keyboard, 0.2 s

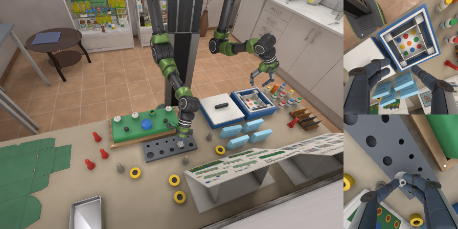R 79 747 416, 0 100 0, 26 0 97, 6, tips 0 -10 145, 12 13 147, -12 12 147. L 532 597 733, 0 100 0, 96 0 -28, 44, tips 0 31 145, 12 -30 147, -12 -30 147. Base. Camera 814, 3 78 63, 100 -4 0

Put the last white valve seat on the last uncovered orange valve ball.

R> a24 r23 w27 x6 thumb 0 1 0 middle 0 -1 0
